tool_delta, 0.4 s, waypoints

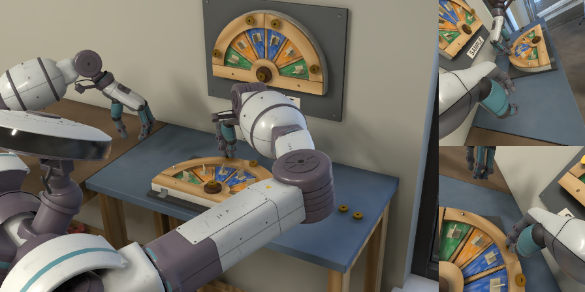R -14 837 1502, -1 100 3, -35 -3 94, 0, tips 16 51 152, 33 63 154, 8 75 154. L -303 805 1585, 0 100 1, -99 0 10, 32, tips 22 -32 154, 34 -84 155, 9 -84 155. Camera 1755, -2 48 88, 100 5 0

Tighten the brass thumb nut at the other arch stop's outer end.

R498500502500500538500t509525490i497489495m499488495 L499499500500500500501t500500500i500501501
